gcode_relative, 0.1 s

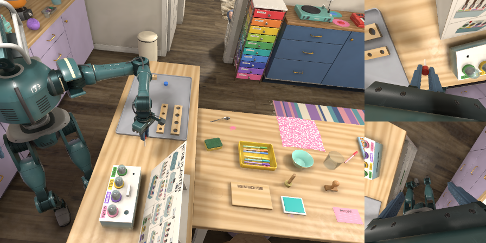R 383 -165 378, 0 0 -100, 0 -100 0, 110. L 385 407 169, -1 -1 -100, 46 -89 1, 17. Base. Camera 1084 87 1084, -55 42 -72, 54 84 7

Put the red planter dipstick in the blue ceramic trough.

T2 G91 G1 X15.8 Y-16.4 Z1.9 A0.1 B-0.1 C-2.4 S14.9
